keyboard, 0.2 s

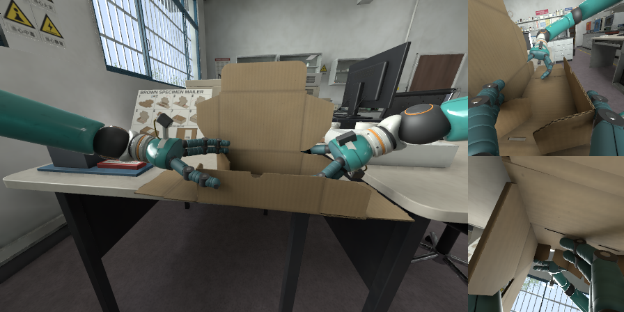R 151 153 349, -83 50 24, -7 33 -94, 56, tips 0 -41 146, 12 29 144, -12 35 146. L -33 116 319, 99 16 -6, -9 19 -98, 126, tips 0 73 146, 12 -72 147, -12 -75 146. Base. Head 7 18. Camera 185, 0 31 95, 100 0 0

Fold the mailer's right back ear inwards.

R> d9 r6 w1 k1 e2 L> a1 f1 s1 x10
